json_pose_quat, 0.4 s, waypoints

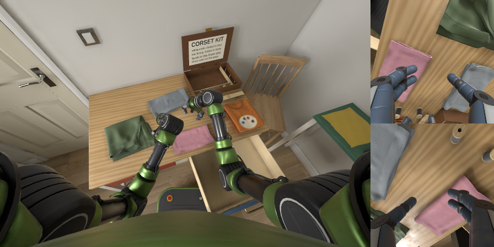R 580 -41 922, 11 8 -99, -37 -92 -12, 61, tips 0 -40 145, 12 38 146, -12 38 146. L 480 101 923, 18 -1 -98, 72 68 13, 59, tips 0 39 145, 12 -37 146, -12 -38 146. Base. Head 0 60. Camera 101 2 1647, 50 0 -87, 0 -100 0
{"right": {"position": [0.580, -0.041, 0.922], "rotation": [0.050, -0.979, 0.194, -0.047], "gripper": 0.061, "thumb": [0.000, -0.040, 0.145], "index": [0.012, 0.038, 0.146], "middle": [-0.012, 0.038, 0.146]}, "left": {"position": [0.480, 0.101, 0.923], "rotation": [0.086, 0.399, 0.913, 0.031], "gripper": 0.059, "thumb": [0.000, 0.039, 0.145], "index": [0.012, -0.037, 0.146], "middle": [-0.012, -0.038, 0.146]}, "base": [0.000, 0.000, 0.000], "head": [-0.001, 1.048]}

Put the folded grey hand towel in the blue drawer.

{"right": {"position": [0.580, -0.042, 0.922], "rotation": [0.051, -0.979, 0.194, -0.047]}, "left": {"rotation": [0.086, 0.399, 0.912, 0.032], "index": [0.012, -0.038, 0.146]}, "base": [0.073, 0.053, -0.078], "head": [0.001, 1.047]}
